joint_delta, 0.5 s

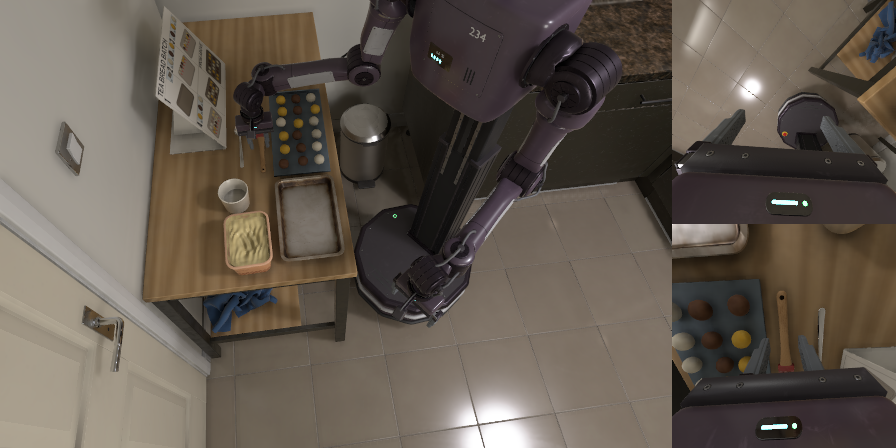R joints 0 11 42 75 -49 -79 -51, 363 -484 872, 0 1 -100, 83 -55 -1, 40. L joints -5 -1 7 97 -18 -92 11, 424 238 926, -1 0 -100, 0 -100 0, 110. Torso joints 945. Base. Camera 824 370 2014, -34 -35 -87, -73 68 1

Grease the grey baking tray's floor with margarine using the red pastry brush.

R484539432425570590500494 L500504496500502501504500
